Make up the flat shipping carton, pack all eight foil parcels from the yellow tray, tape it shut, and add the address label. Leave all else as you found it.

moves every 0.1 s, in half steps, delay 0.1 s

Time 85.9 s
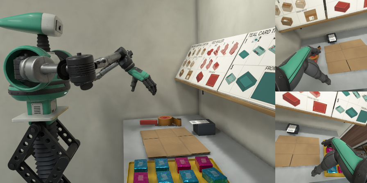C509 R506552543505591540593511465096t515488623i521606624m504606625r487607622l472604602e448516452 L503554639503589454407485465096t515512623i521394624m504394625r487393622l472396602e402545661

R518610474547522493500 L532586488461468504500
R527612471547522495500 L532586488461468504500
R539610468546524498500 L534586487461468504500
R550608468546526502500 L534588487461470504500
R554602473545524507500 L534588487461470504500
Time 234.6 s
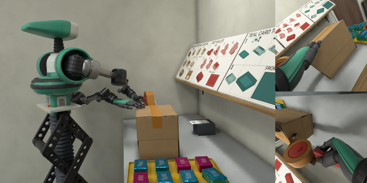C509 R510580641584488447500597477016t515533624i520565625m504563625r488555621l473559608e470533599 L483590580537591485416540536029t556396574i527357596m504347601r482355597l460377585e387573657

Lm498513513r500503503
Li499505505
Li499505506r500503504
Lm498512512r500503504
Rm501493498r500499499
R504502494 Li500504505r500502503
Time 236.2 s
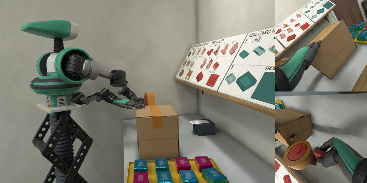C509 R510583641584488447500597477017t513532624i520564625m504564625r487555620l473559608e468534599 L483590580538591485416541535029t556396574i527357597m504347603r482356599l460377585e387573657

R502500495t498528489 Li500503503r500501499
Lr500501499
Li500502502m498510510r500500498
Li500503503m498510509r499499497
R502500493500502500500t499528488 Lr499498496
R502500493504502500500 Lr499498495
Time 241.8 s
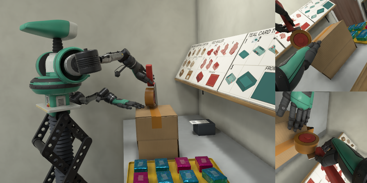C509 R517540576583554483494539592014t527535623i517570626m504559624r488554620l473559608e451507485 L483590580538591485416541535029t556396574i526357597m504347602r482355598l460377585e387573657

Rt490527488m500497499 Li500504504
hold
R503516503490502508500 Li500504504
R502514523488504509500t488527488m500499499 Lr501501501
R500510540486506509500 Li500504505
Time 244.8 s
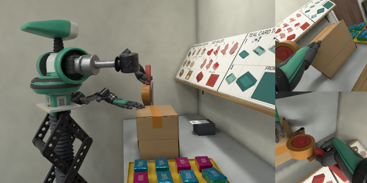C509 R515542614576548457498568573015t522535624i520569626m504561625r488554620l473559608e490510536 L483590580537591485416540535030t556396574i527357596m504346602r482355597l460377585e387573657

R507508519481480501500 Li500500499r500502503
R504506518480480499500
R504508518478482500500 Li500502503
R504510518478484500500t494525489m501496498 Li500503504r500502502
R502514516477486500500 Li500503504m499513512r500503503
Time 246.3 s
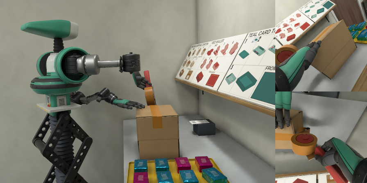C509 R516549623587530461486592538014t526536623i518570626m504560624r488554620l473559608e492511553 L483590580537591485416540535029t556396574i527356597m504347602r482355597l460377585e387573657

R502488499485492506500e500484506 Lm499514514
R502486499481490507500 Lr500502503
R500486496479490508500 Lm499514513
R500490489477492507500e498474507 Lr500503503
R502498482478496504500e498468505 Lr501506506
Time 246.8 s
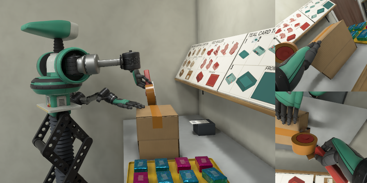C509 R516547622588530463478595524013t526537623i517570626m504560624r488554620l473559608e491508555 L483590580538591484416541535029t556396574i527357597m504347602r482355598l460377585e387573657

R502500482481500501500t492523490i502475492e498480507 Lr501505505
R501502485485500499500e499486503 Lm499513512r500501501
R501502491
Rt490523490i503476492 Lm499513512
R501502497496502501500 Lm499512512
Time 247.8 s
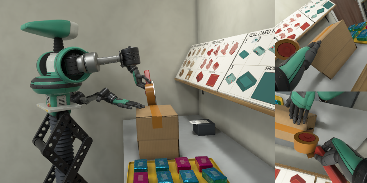C509 R516546619588526460477597511013t527537623i517571626m504560624r488554620l473559608e491503557 L483590580537592485416540535029t556396574i527357597m505347603r482355598l460377585e387572657

R500500551532532501500t489523490i501473491e495498532 L492464531500490500500i500500501m498511510r500500499
R499514532543542501500e500516506 L489466538500488496500i501498498m498508507r500498498
R501520521547546500500e502516495 L482474549500484489500m500497497
R501522515545546500500 L477482560498482484500i500499498m501491492
R500522513546546502500 L477486564497482482500m501490491
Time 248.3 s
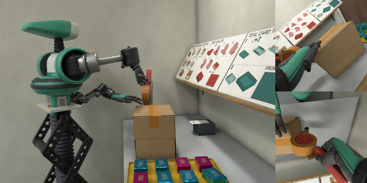C509 R516549631571543444488585551014t524536624i517570626m504561625r488554620l473559608e490504564 L480582592544589489414545525023t556396574i527358598m503357613r482355597l460377585e379575663

R499522515546546502500 L477490569497480482500i500499499m501492492
R501522515544546503500 L477492569496482482500m500495495
R500524513544546503500 L474496567491486482500
R500524511544548503500 L475498569484486480500
R499524509543548505500 L475498569478488481500e416498521
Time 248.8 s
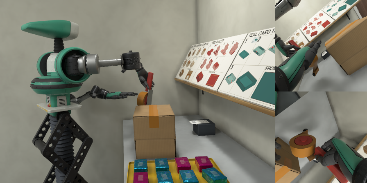C509 R515556634546567442514559579014t523536624i517569626m504561625r488554620l473559608e491509559 L475579608558581492420559511030t556396574i527356597m504346602r482355597l460377585e364577668

R497526510543548505500t494524490i502476492m501493498 L475498569473490480500
R496528508543550505500 L475500569469492480500
R494528507540552504500 L474502567463494480500
R493530505540552504500t496526488 L474502567459494481500
R493530503540552504500 L475502569457494482500
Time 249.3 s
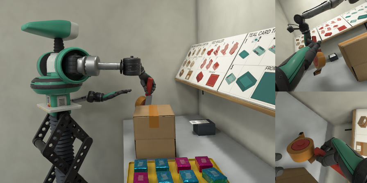C509 R514565637519589458552527581015t521535624i518567626m505562625r488554620l473559608e491516552 L469578627573564478432572486029t556396574i527356597m504346602r482355597l460377585e340576669

R492530501540552504500 L475502569455494483500
R491530499541552502500 L474502567451492484500
R490532495539552500500t499527488 L475502569449492485500
R488532496539554500500 L475502569450494487500
R485534495540554500500 L475502569451494488500
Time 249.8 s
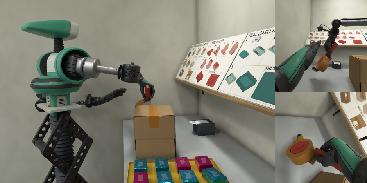C509 R511576638504600492588501548016t520534624i518566626m505562625r488554620l473559608e489527543 L461577647584535458446566448029t556396574i527356597m504346602r482355597l460377585e324577652

R483536496540552500500t501528488i501480493 L477500569450494491500
R483538496540552500500 L476498567450494493500
R483540496542552497500 L476496567455494493500
R482542496542552497500t502528487e484542497 L478496566458494496500
R480544499542552499500e482544503 L477496564461494500500
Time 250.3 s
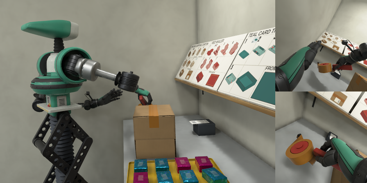C509 R507587639510596527599490498016t520533624i518566626m505562625r488554620l473559608e485538541 L455576666587509452453540421029t556396574i527356597m504346602r482355597l460377585e320575652

R481542501540546498500e481544507 L477496560466494500500
R485534499530534500500t503528488m500493498e485534506 L481494552472494500500
R491520499517520500500 L485494546477496502500
R497506499510508498500 L488492541484496504500
L489494532491496504500
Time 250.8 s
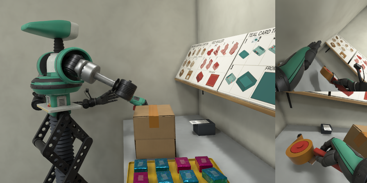C509 R504596639523586545593494465015t521534624i518566626m505562625r488554620l473559608e482546543 L450574681589497455456516411029t556396574i527356597m504346602r482355597l460377585e317572657

hold
Rt504528487i501481493
L499500498500498500500
R500496500504500499500 L500500500
hold
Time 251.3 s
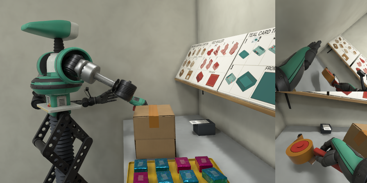C509 R504596639523586546593494465015t523534624i518566626m505561625r488554620l473559608e482546542 L449574684590497457458513410029t556396574i527356597m504346602r482355597l460377585e316572657

hold
Rt503527488m500494497
hold
R498496501
R496496501
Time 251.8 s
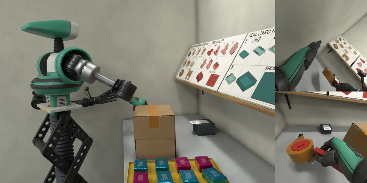C509 R504596639523586546593494464014t523535624i518566626m504561625r488554620l473559608e482546542 L449574684590497457458513410029t556396574i527356597m504346602r482355597l460377585e316572657

hold
hold
hold
R497518497508494493500
R494542496513488484500
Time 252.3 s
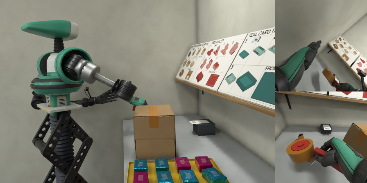C509 R504596640523585547593494465014t524535624i518566626m504561624r488554620l473559608e482546543 L449574684590497457458513410029t556396574i527356597m504346602r482355597l460377585e316572657

R491558493516484479500
R489562493518480478500e485518478
R489566493518480478500e485518484
R490562495516482481500
R490554497514488486500
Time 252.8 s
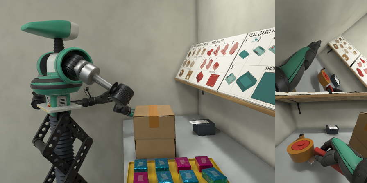C509 R501614639529572563596479480014t524535624i518566626m504561624r488554620l473559608e477552537 L449574684590497457458513410029t556396574i527356597m504346602r482355597l460377585e316572657

R492544496509492490500
R497534497
R499526498
R499526498504500499500t503526488m500494498
R499524498
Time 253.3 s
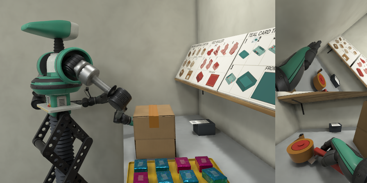C509 R501623639529569567596476483014t524535624i518566626m504561624r488554620l473559608e474556538 L449574684590497457458513410029t556396574i527356597m504346602r482355597l460377585e316572657

R500512500
hold
hold
R499496498500500500500t502520493i501485496m500496499
Rt500507498i501495499m500499500
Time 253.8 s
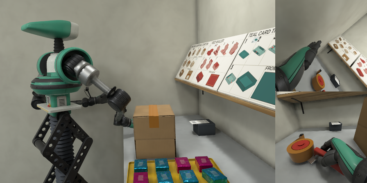C509 R501626639529569567596476483014t525535624i518566626m504561624r488554620l473559608e473558539 L449574684590497457458513410029t556396574i527356597m504346602r482355597l460377585e316572657

R500494500t500499500i500501500m500501500r500501500
R500492500i500501500m500501500r500502500l500502500
R499496498t501499500i500502500m500502500r500503500l500503500
R497502499i500502500m500502500r500503500l500503500
R498502501t499493500i500506500m500506500r500508501l500507500
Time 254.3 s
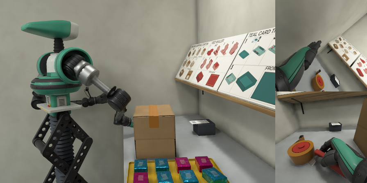C509 R501625639529568567595476483019t525532624i518569626m504563625r488557620l473562609e473557539 L449574684590497457458513410029t556396574i527356597m504346602r482355597l460377585e316572657

R498498501t494487500i501510499m500511500r500513501l499514501e505494502
R500494500t493484500i502512499m500514500r500517502l500512501
R500488500t493489500i502507500l500511500
R500478500i502502500r499510500l500508500
R499466498t497498500i501499500r499506500
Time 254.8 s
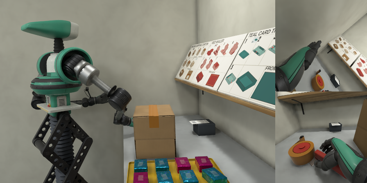C509 R501622639529568567595476483049t517515624i520581625m504578625r488576622l473579609e474556538 L449574684590497457458513410029t556396574i527356597m504346602r482355597l460377585e316572657

R499454498
R500446500
R501446502e513476489
R500454500
R500474500
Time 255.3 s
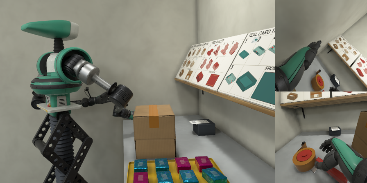C509 R501609639529568567595476483050t515515624i520580625m504579625r487580622l472582609e477551535 L449573684590497457458513410029t556396574i527356597m504346602r482355597l460377585e316571657

hold
hold
L500498500
R500494500501498502500
R495472504504482505500 L507504497500502500500
R490444508507466508500 L516508496500504500500
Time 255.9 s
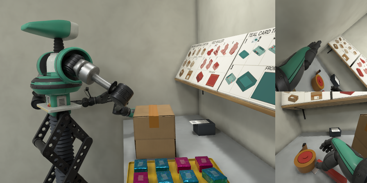C509 R500606640525568569597478488050t515515624i520580625m504579625r487580622l472582610e478548532 L450574684590497457458513410029t556396574i527356597m504346602r482355597l460377585e317572657

R485424512511454513500 L519506495503506501500
R484412515515446516500e514424439 L519508495503506501500
R480406516516442520500 L520508497501504502500
R478402517518442521500 L521510494501504502500
R475394520525448522500 L525510493501506502500
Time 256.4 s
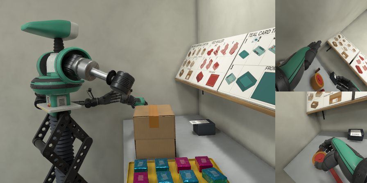C509 R494583644479558579594491532050t515515624i520580625m504579625r487580622l472582610e480531518 L455576682588498453453514413029t556396574i527356597m504346602r482355597l460377585e322573662

R475396520533456524500 L526512495501508502500
R480416510534472522500 L522510496
R484440497530488519500 L518508497503504501500
R485452493530496517500 L515506494503504501500
R488462490528500513500 L511504496
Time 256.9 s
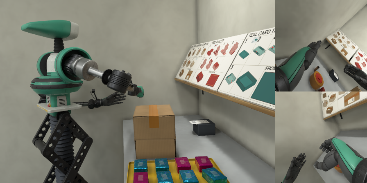C509 R487561646453528584586494550050t515515624i520580625m504579625r487580622l472582610e475534512 L461579680585499448449514415029t556396574i527356597m504346602r482355597l460377585e327574666

R494476479524506508500 L509504496500502500500
R500488470521512505500 L508502499500502500500
R501494468520514503500 L508502499501502502500
R501494468520514503500 L507504497501502502500
R500492461519518499500 L507504497500502500500
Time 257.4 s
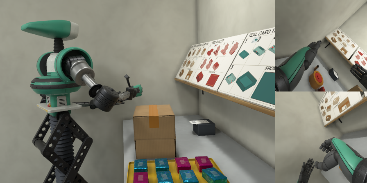C509 R487556639460509591591488540050t515515624i520580625m504579625r487580622l472582610e457553506 L464580680584500446447514416029t556396574i527356597m504346602r482355597l460377585e329574668

R500492442519530489500 L510504498500502500500
R501492423520538480500 L512504498500504500500
R502494425515538477500 L514506497501504502500
R502496442510530481500 L514506497503504501500
R501498470505518490500
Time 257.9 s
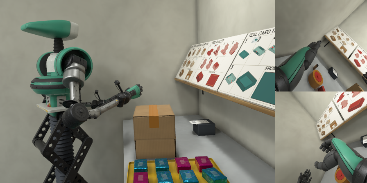C509 R488553622490500599595469510050t515515624i520580625m504579625r487580622l472582610e419568506 L467581679583500444444514418029t556396574i527356597m504346602r482355597l460377585e333574671

hold
R502500499
hold
hold
Rt515505501i501510500m500505501r500501500
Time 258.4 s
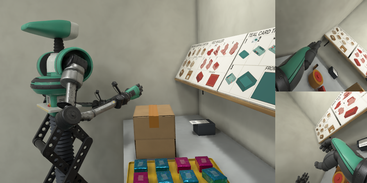C509 R488553621492499600595468507050t515515624i520580625m504579625r487580622l472582610e416569508 L467582679582501443444515418029t556396574i527356597m504346602r482355597l460377585e333574671

Rt541528493i503529496m500523502r499511500l499503499 L500500500
Rt552551477i505551481m500547496r498533497l495516495
Rt536566461i505546477m500560482r496550486l491527488
Rt503563455i503527483m501548476r496549478l490531482
R500500500t484543469i501510492r497530480
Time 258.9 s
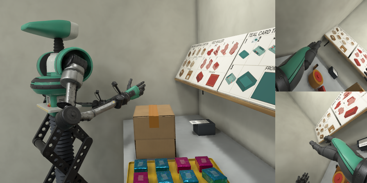C509 R488553621492499600595468507042t572583588i526636604m504644611r484631610l464609598e416569508 L467582679582501443444515418029t556396574i527356597m504346602r482355597l460377585e333574671

Rt487519486i501508492m500510490r499513489l497511491
Rt493506497r500505495l499506493
Rt496502500l499504495 B500499499
Rt497501501i500501499 B499495493
B498487481
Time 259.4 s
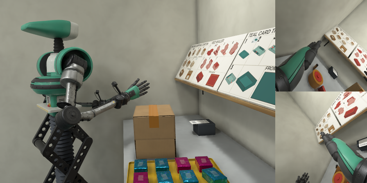C509 R489553620493499600595468506030t556604574i527644597m504653602r483645597l460622586e415569507 L468582678582501443443514419029t556396574i527356597m504346602r482355597l460377585e334574670

Rt501499500 B496477468
B494468456
Rt499500500 B492461447
Rt499501500 B491457440
B491455436
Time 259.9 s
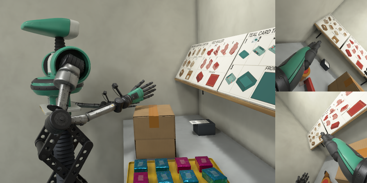C509 R499554583511499599594468490030t556603575i527644597m504653602r483645598l460622585e407569485 L489582644571501429430515430029t556396574i527356597m504346602r482355597l460377585e355574661

B491455436
B491457439
B492461445
B493467454
B495474465
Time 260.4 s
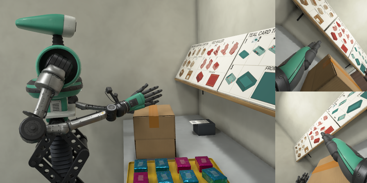C509 R503554537532499595590468470030t556604574i527644597m504654602r483645598l460622585e392569462 L506582599554501416417515447029t556396574i527356597m504346602r482355597l460377585e378574644

B498484478
B499494491
hold
hold
hold
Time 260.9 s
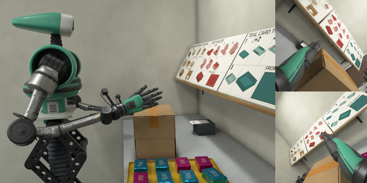C509 R502553530535499594589468466030t556604574i527644597m504654602r483645598l460622585e388569458 L507582591551501414415515450029t556396574i527356597m504346602r482355597l460377585e382574640

hold
hold
hold
hold
hold
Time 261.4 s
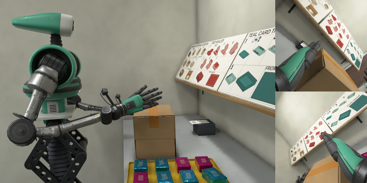C509 R502553529535499594589468466030t556604574i527644597m504654602r483645598l460622585e388569458 L507582591551501414415515450029t556396574i527356597m504346602r482355597l460377585e382574641

hold
R502528493503502503500 L504506492497506499500
R504560488507504506500 L508512488497512497500
R505584492510506509500 L511514489497516497500
R508596499511508511500 L509514490497516497500
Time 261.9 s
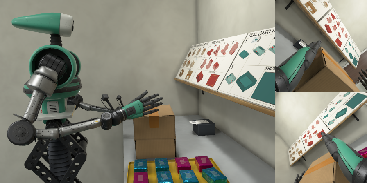C509 R502562528537497593589472463030t556604574i527644597m504654602r483645598l460622585e386571462 L508583589546498411412515455029t556396574i527356597m504346602r482355597l460377585e385573642

R510598505511506511500 L509514490497514497500
R512592510508504510500e502522561 L509512490497514497500
R512574515505504509500 L509512490497512499500
R508552521503502507500 L507512489497512499500
R503526526 L502506482
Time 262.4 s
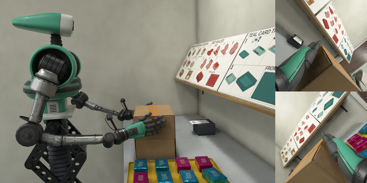C509 R506586531542493590589484457030t556604574i527644597m504654602r483645598l460622585e384578481 L510587586532494406407516467029t556396574i527356597m504346602r482355597l460377585e396571644

R503508526 L500500477
R502500523 L498498477
R499500520 L499500479500500500500
R501500519 L499500479m500504503
R501498519r500497503 L499498479m500504503
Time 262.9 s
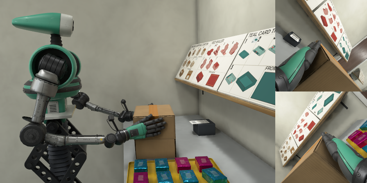C509 R506587537542494590589484457031t556604574i527645596m504655600r483646597l460622585e385579484 L510587581532494405407516468031t556396574i527356596m504345600r483354597l460377585e396573642

R499490515m501497503r500497503 L498490484m500502502r500501501
R500480511501498502500i500497503r500497503 L498482488499504503500i500503503
R501470508501496508500r500497503 L500472489499504509500i500503504m501502502
R503466507502494516500i500496504m501497504 L503466490502504516500i500504505m501504504r500503504
R507466508501494521500m501495507r500496504 L505464490501504521500m501504505r500504504
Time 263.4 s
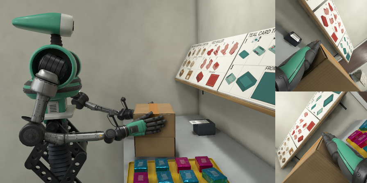C509 R507582538545496589589491455032t556604574i527646594m504656598r482647595l460623585e385578480 L511583580534496406407509466031t555396574i527354594m504344598r482353595l460377584e395571645

R509466507501492525500 L507466489501504525500i500504505m500505506r500504504
R511466507502492527500i500497504r500497504 L508470488502504529500i500505506m500505506r500504504
R514468508502492529500i500497504m501495506r500497504 L508470488500504530500t500501501l501501501
R516470509504490533500e603446387 L510472488499502532500r500504504
R517474506503490535500i500495506r500495505 L513474489500502534500r500504505
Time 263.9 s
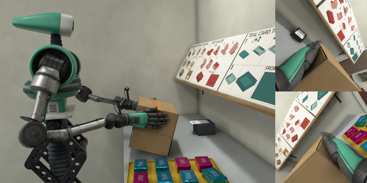C509 R511575537543506590589516456032t556604574i527645594m504656599r482647595l460623585e401570454 L514575579536506407408484463031t555396575i527355595m504345600r482354596l460377585e401560657

R519478506501490536500r500495506 L512478487501504536500i500505505m500505506l500501501
R522482507501490538500i500495506m501494507r500495506 L515482488500504539500t501500500r500504505l500500501
R522488507502488540500i500494506m501494507 L515488490500502539500t502500500i500505505m501505506
R524494506502488540500i500494506m501493507r500494506 L517494489500502539500t501500500m501505506r500504505
R525498504502490540500i500495506m501493507 L516500485498504541500t499500500i500505506m501505506l500501501
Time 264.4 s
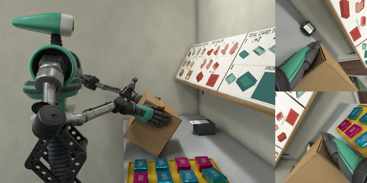C509 R517573537535520591579547459030t556604574i527643596m505654601r482645597l460623585e425553439 L519573579535519408421454460030t557397575i527357596m505346601r482355597l460377585e416541665

R525504504502490540500i500495506m501493507r500495505 L518504485498502541500t501500500m500506506r500505505l499500500e561436497
R526512505502490540500r500495505 L520510486498502539500t500500499r500504504l500501500
R526516505502490540500i500496504m500493507r500495505 L520516486496502540500l500500499
R526520507502492540500 L519522487495502538500t499499500
R524524508501492538500r500496505 L519524487494502536500i501504504
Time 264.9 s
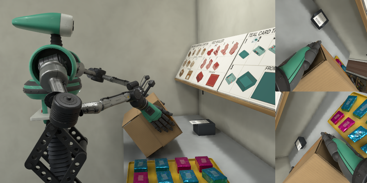C509 R523577536524530592560570461028t556604574i527642598m504652603r482643599l460623585e437546439 L524577578529530409442430458029t556396574i526357598m504347602r482356598l460378585e427531663

R522530509503492535500 L519528487494502536500i501503503m501505505
R521532509504492535500i500498502m501495505r500497503 L517532487494502534500r501503503
R519534510504494533500r500498502 L515534488495500532500
R517534511503494531500i500499502r500499501 L515534488494500530500m500505506
R514534510502496529500m500496505 L513532489493502528500
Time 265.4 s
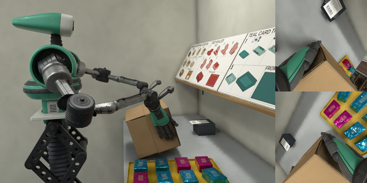C509 R529586536510537592536585462028t556604574i527642598m505652603r482643599l460623585e447549447 L528587578521537409469415458028t556396574i527357598m505347602r483356598l460377585e437531655

R512534510503496526500i500499502r500499501 L511534489495502526500i500502502
R508534510504496522500i500499501 L507534489495500521500m500504505
R505532509504498516500i499498502 L505530490493500515500
R501522508504500509500 L503522490m499503504
R498514507i500499501r500499501 L501512491494502502500i499502502
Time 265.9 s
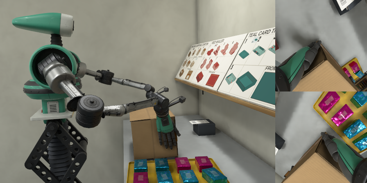C509 R532596536501539592519590462029t556604574i527643598m504653602r482644599l460623585e454552456 L531597578513539409486410460029t556396574i527357597m505346602r483356598l460377585e444535644

R497506499 L498504501r500503503e502498499
R499500485i500499500 L497498514e495496508
R500496472i500500499r500501499 L496496529m500504504r500502503
R501496463i500502497m500497503 L496498536i500499499r500499500
R501500474m500503496 L496500525i500498498m500498497r500497497
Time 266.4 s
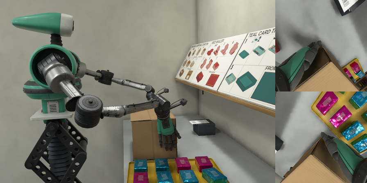C509 R532597531501537593519591463025t556604574i526640602m504648608r482644598l460623585e452551453 L530597583513537408486409461026t556396574i526359599m504351607r483358600l460377585e442535646

R501500491m500505495r500501499 Lm500496495
Rm500505495
L500500500
R497498499500500496500 L498500501501500497500
R489496493500500478500e475492469 L485498506500500478500
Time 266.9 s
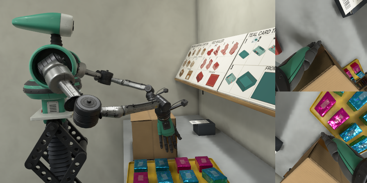C509 R532597530501537593520591464028t556604574i526640602m504653602r482645597l460623585e451551452 L530597584513537408486409461029t556396574i526357597m504347603r483355598l460377585e441535647

R479494489502500459500e452486445 L469498509499502458500
R466494489504500443500 L460496519500504442500
R459494492505500434500 L459492526501504435500
R456496497504500432500 L463492527504502430500
R456496503506500431500 L471492519504504430500
